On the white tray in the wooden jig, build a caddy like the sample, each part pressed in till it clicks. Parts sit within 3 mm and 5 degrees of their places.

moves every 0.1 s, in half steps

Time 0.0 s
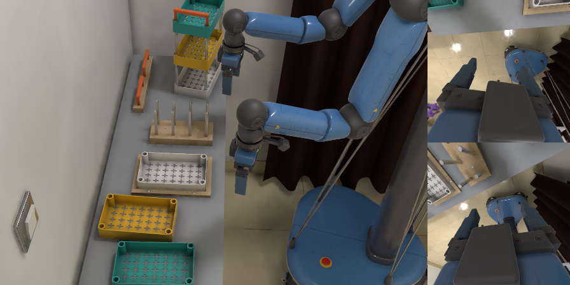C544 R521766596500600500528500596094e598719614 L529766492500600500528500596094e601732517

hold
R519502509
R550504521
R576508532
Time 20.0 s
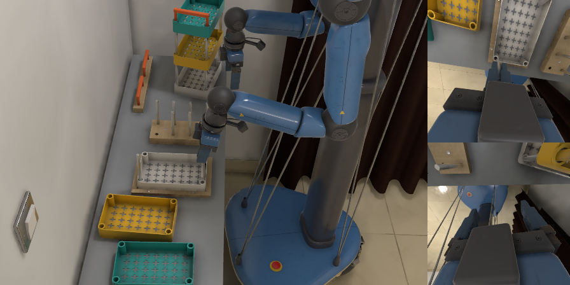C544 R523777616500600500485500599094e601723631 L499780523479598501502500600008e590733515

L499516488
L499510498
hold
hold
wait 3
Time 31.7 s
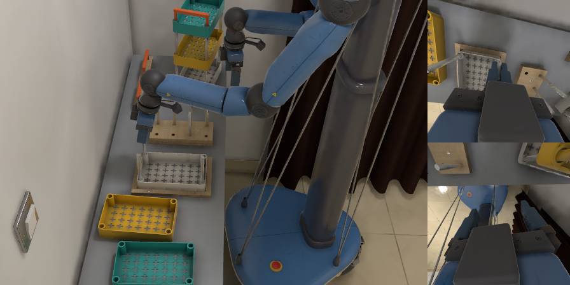C544 R523776616500600500485500599094e601723631 L451788551479598500501500600008e540726528

hold
hold
hold
hold
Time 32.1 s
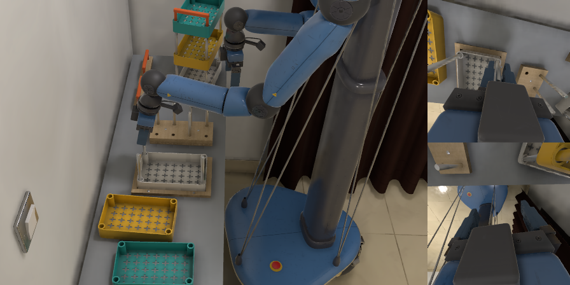C544 R523777616500600500485500599094e601723631 L452789551479598500501500600021e540726528

R500500500 L500494500500500500508
L500476500
L500456500
L501432502
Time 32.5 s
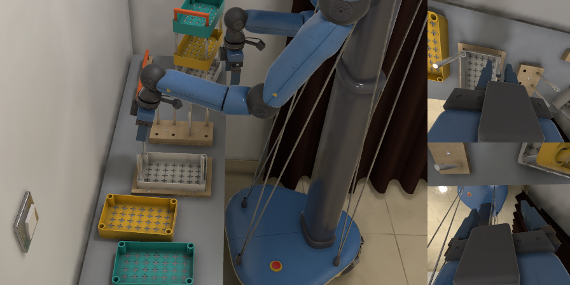C544 R523777616500600500485500599094e601723631 L452782551479598500501500600029e540726528

L504416507
L513418521
L523434535
L537466556
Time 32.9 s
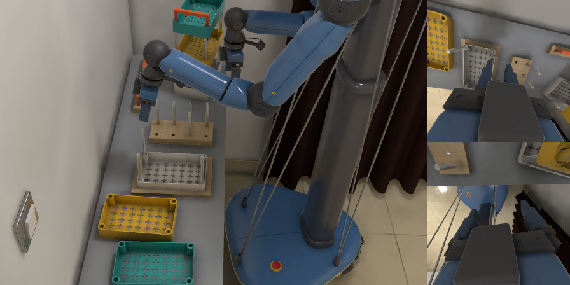C544 R523777616500600500485500599094e601723631 L455766557479598500501500600029e540726529

L551498568
L566514568500502500500
L577518563
L588520549
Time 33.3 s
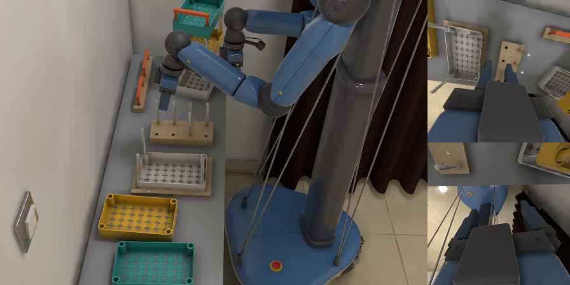C544 R523777616500600500485500599094e601723631 L470769571479598500502500600029e548728532

L590524538
L576540525
L557558517
L534572509
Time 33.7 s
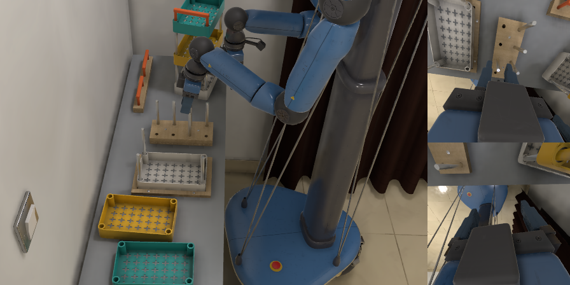C544 R523777616500600500485500599094e601723631 L485779577479598500502500600029e560731529

L516578504
L505570503
L502554501
L502528499
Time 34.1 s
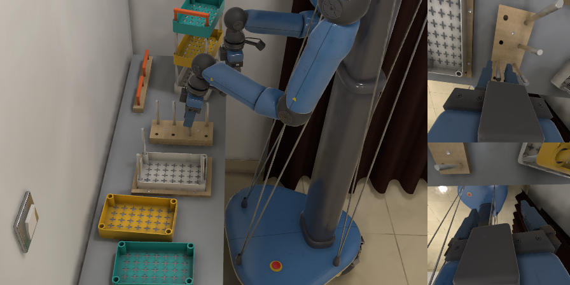C544 R523777616500600500485500599094e601723631 L486793577479598500502500600029e562732528

hold
hold
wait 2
L500500500500500500470
hold
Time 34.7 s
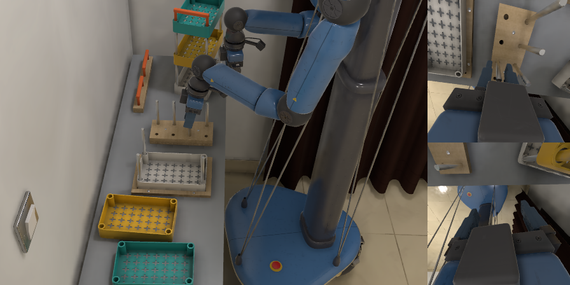C544 R523777616500600500485500599094e601723631 L487793577479598500502500600029e562732528

L500500500
hold
hold
hold
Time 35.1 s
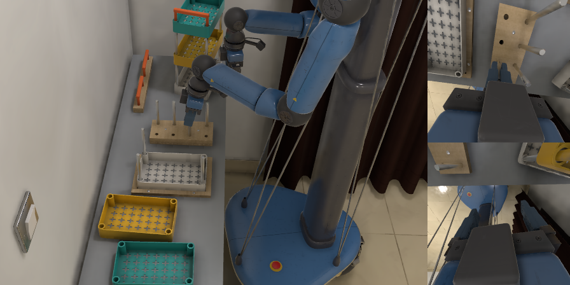C544 R523777616500600500485500599094e601723631 L487793577479598500502500600009e562732528

L500494500
L500472500
L501450498
L506442484
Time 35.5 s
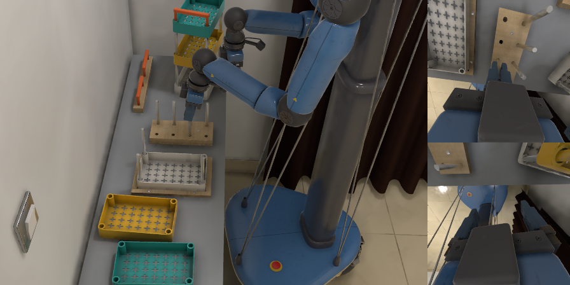C544 R523777616500600500485500599094e601723631 L487785576479598501502500600008e562732527

L515446466
L528464440
L536482418
L540490409
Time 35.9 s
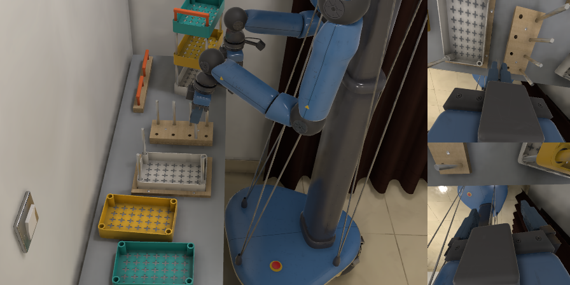C544 R523777616500600500485500599094e601723631 L493778562479598501502500600008e570733520

L539494413500498500500
L529508435
L517518459
L507520481
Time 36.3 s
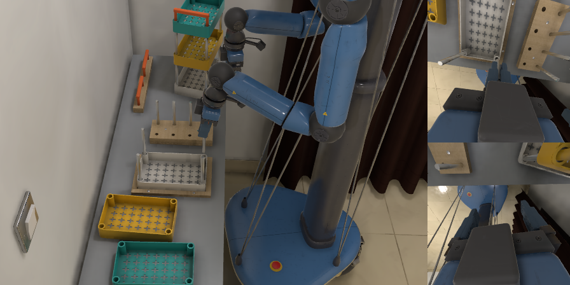C544 R523777616500600500485500599094e601723631 L499780550479598501502499600008e582733514

L501514496
L500508500
hold
hold
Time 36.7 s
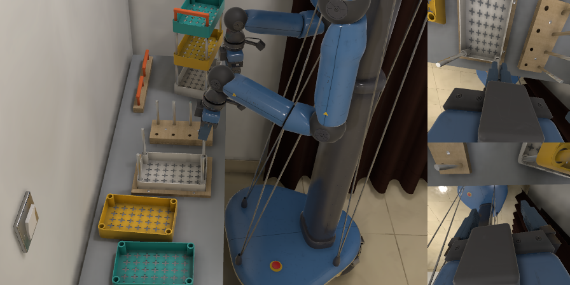C544 R523777616500600500485500599094e601723631 L499782550479598501502500600008e582733514

hold
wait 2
L500502500
L500506500
L500510500
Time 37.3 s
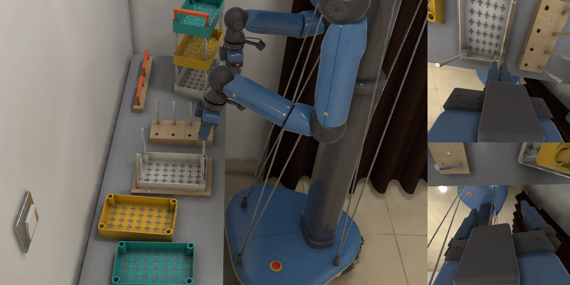C544 R523777616500600500485500599094e601723631 L499783550479598501502500600008e582733513

L500510500
L500510500
L500510500
L500510500
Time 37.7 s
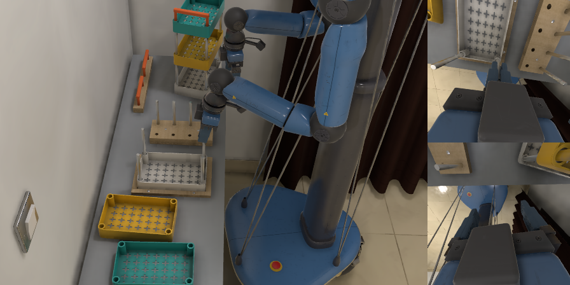C544 R523777616500600500485500599094e601723631 L499785550479598501502500600008e582733513

L500510500
L500512500
L502510499
L502508499
